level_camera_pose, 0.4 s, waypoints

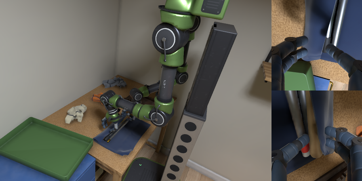R 39 893 1051, -45 86 26, -74 -52 43, 24, tips 0 -20 146, 12 22 147, -12 21 147. L -72 852 879, -21 97 13, 84 24 -48, 30, tips 0 24 145, 12 -23 146, -12 -23 146. Base. Camera 939, 7 52 85, 99 -13 0
R510723513455586526426448543024t500500500i500500500m500500500 L482713470479597513584524452030t500500500i500500500m500500500 B500500500

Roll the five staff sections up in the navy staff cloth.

R511723512443575533435434537009t500511497i500490497m500490497 Lt500501500m500499500
